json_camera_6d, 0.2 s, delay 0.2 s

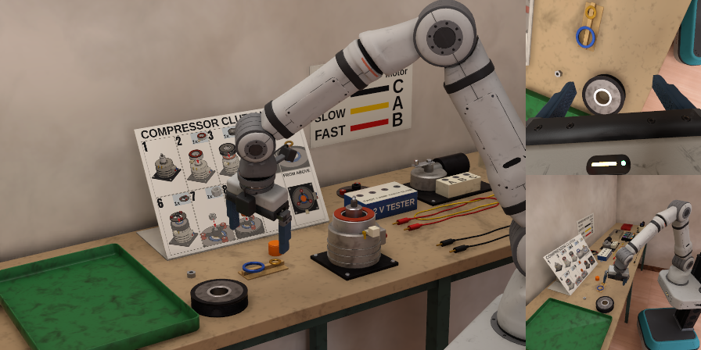R -8 114 1672, 3 80 59, 79 35 -51, 110. Base. Camera 781, -3 -95 -32
{"arm": {"position": [-0.008, 0.114, 1.672], "rotation": [0.614, -0.482, 0.626, 0.789, 0.348, -0.506], "gripper": 0.110}, "base": [0.000, 0.000, 0.000]}

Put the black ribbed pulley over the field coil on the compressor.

{"arm": {"position": [-0.096, 0.176, 1.663], "rotation": [0.824, -0.235, 0.516, 0.566, 0.287, -0.773], "gripper": 0.109}, "base": [0.000, 0.000, -0.001]}
